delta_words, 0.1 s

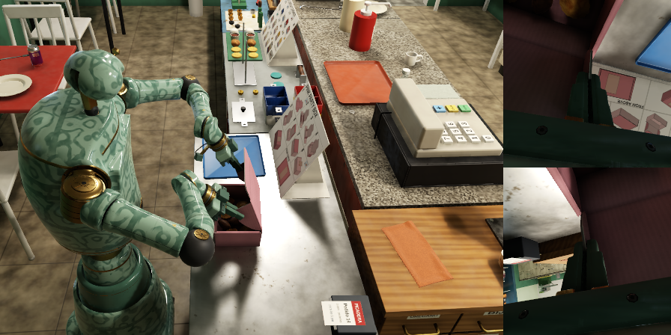R -5 1080 1010, 79 62 1, 1 -2 100, 2. L -13 1059 1219, 52 85 4, -11 2 99, 2. Base. Camera 2045, 2 66 76, 100 -3 0

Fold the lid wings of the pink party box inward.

R left 11 down 15 near 1 tipright 9 close 2 L left 15 down 15 ccw 1 tipright 9 close 2 B500500500
